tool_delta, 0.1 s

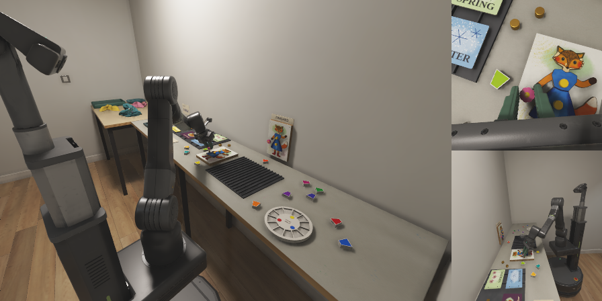R -104 485 1160, 25 87 43, 87 -1 -49, 23. Base. Camera 1342, 0 40 91, 100 1 0

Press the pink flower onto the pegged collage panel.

R499497503501501500488
